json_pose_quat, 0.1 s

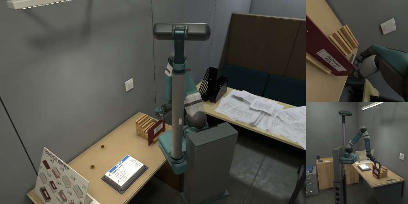R 475 36 171, 18 -25 -95, 90 44 5, 19, tips 15 30 124, 21 64 125, 4 64 125. Base. Camera -771 536 1188, 79 -28 -54, -36 -93 -4
{"arm": {"position": [0.475, 0.036, 0.171], "rotation": [0.145, 0.525, 0.836, -0.061], "gripper": 0.019, "thumb": [0.015, 0.030, 0.124], "index": [0.021, 0.064, 0.125], "middle": [0.004, 0.064, 0.125]}, "base": [0.000, 0.000, 0.000]}

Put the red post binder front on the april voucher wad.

{"arm": {"position": [0.474, 0.036, 0.156], "rotation": [0.146, 0.524, 0.837, -0.060]}}
